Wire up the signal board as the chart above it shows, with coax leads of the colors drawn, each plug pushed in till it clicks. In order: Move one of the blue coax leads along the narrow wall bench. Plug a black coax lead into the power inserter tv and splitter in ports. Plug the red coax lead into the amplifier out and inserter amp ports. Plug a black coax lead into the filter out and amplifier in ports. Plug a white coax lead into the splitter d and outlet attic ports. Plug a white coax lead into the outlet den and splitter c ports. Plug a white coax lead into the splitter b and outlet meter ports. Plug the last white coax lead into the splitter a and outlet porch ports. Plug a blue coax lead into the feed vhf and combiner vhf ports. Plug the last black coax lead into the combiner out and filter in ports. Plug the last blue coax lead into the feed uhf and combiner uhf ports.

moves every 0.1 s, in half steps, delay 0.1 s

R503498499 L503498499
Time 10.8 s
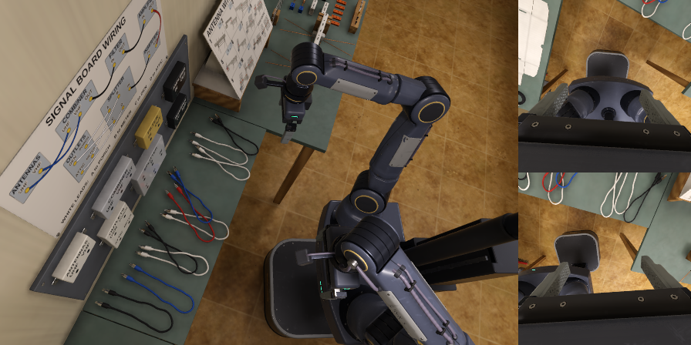C565 R546695376500600500499500600110e622652371 L562683278500600500499500600110e613649224

B503498495
B509493482
B517487464
B525480449
B530476438
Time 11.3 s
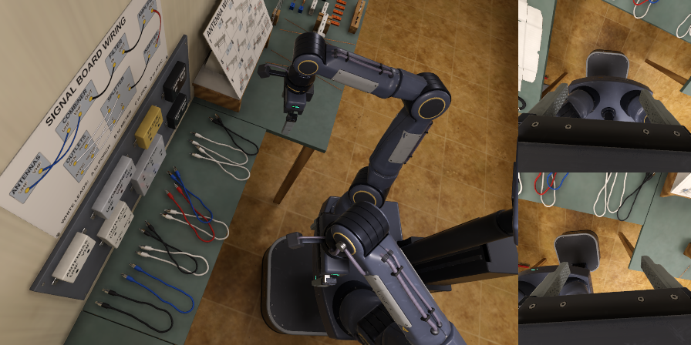C565 R548694389500600500509500600110e623652377 L555683290500600500509500600110e600649232

B531475435
B531475435
B527478442
L504500497 B521483455
B514489470
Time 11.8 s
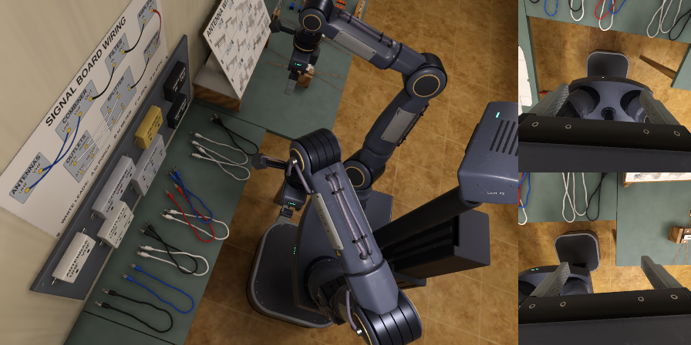C565 R555695417500600500528500596110e627652389 L542683319500600500528500596110e578649250

hold
hold
hold
hold
hold
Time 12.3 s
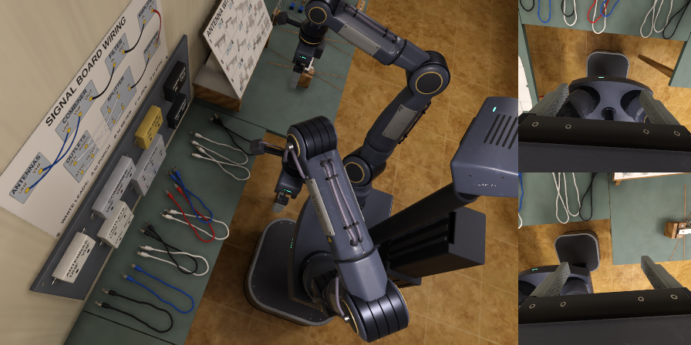C565 R558695421500600500532500595110e629652392 L541683324500600500532500595110e572649256

hold
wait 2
L500500500
L493506505498500504500
L479518512495502506500
L465530521493504510500
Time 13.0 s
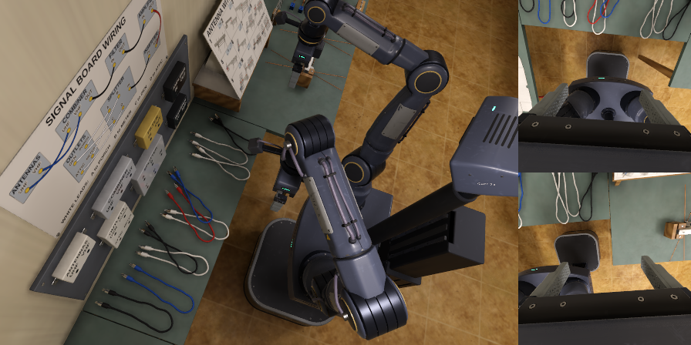C565 R558695421500600500532500595110e628652392 L540684325499600499532501595110e571649258

L449542531490506511500e468502538
L437554538489508514500e456508545
L423570545488512516500e448512553
L416582546488516516500e441518554
L409594547488520516500e429526555
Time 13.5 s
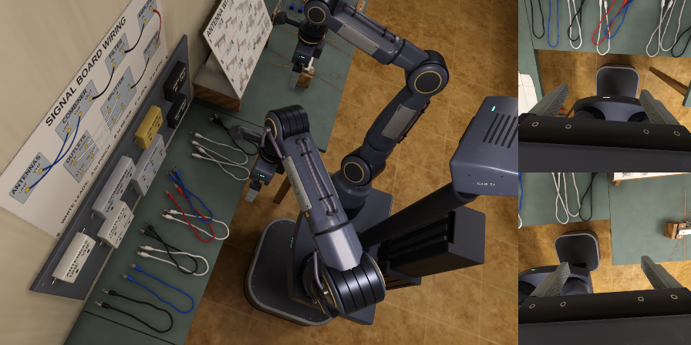C565 R558695421500600500532500595110e628652392 L525696334488599490537514592110e563650268

L402610551489526514500e416540555
L401622554491530514500e408552549
L401632552497534510500e400564541
L411636551503536508500e398576527
L418644550507538503500e395592516
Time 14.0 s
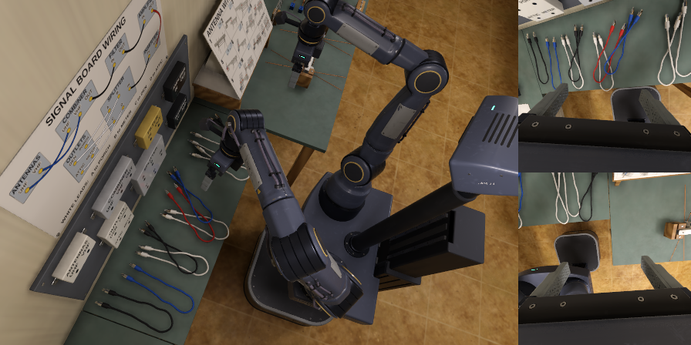C565 R557695422500600500532500595110e629651392 L500726347474596486555527579110e541662281

L429642550513538502500e399602502
L441632549520536501500e408608489
L452620548526534501500e416614477
L460608545530530501500e427618467
L465590541533524500500e440616462
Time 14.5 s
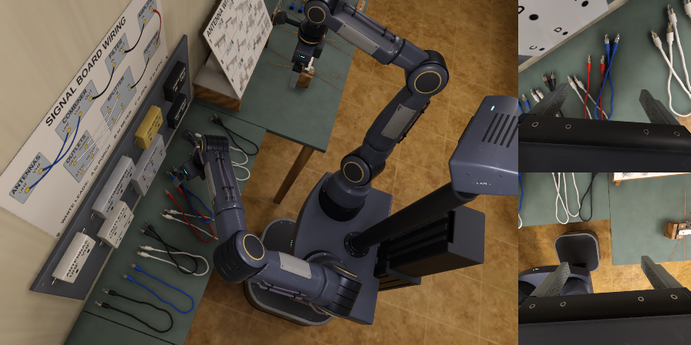C565 R558695421500600500532500595110e629651392 L482762361472596507578519560110e515689282

L470572534533520500500e454612458
L471558528532516502500e465606457
L473544523531510504500e476600457
L474528516527506504500e486582464
L480518510522504504500e492564470
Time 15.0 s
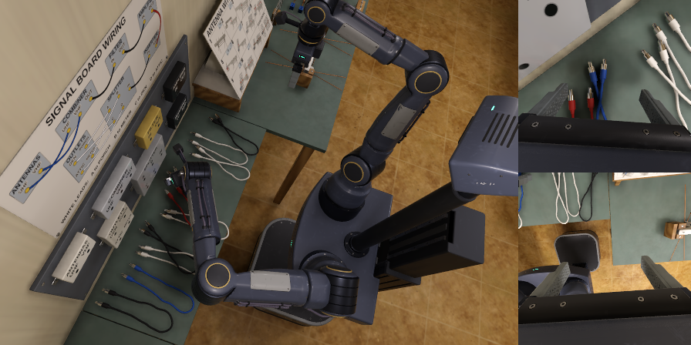C565 R558695421500600500532500595110e629652392 L472782370474588540587503549110e503721270

L482512505518502504500e496550476
L489506504512502503500e498538486
L495502502507500503500
hold
hold
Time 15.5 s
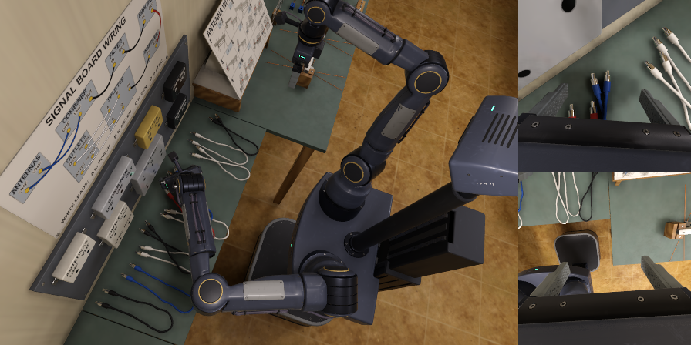C565 R558695421500600500532500595110e629651392 L469785371472582550588500548110e503729266

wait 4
L504496497
hold
hold
hold
R501500498
R501506503501502498500
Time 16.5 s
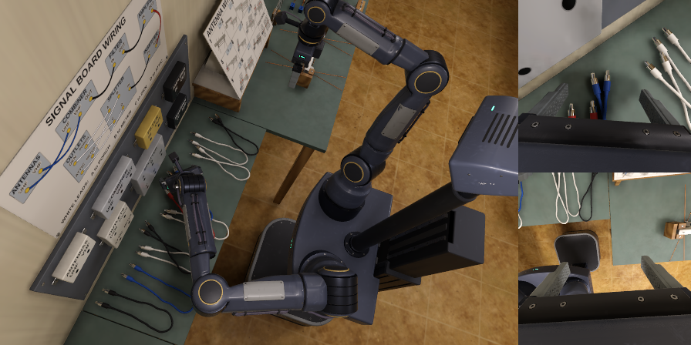C565 R558695421500600500532500595110e629651392 L469784371472582550588500548110e503729265

R498520508503506493500
R495538515509510486500
R492554521513514482500
R490568526517518479500
R487582531522520477500e456520550
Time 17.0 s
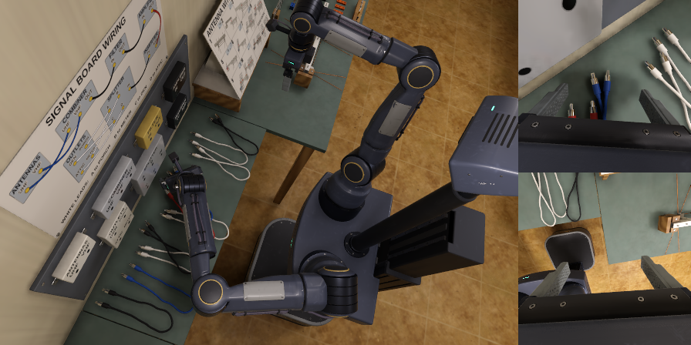C565 R556704425511599506539490591110e625653396 L469784371472582550588500548110e503729265

R484592532527518480500e450528558
R480600532533516483500e445534560
R471604528537512487500e439542562
R461608521540508495500e434552564
R452610512540504504500e434560564
